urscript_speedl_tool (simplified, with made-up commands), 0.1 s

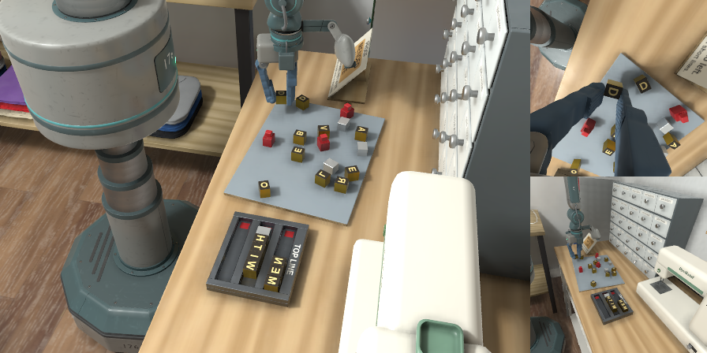R 30 766 1030, 1 100 0, 100 -1 -1, 23. Camera 1581, -2 70 71, 100 2 0

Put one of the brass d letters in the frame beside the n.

speedl(in_tool([-0.076, -0.010, -0.073, -0.01, 0.00, -0.59]), a=5)
rq_move(255)
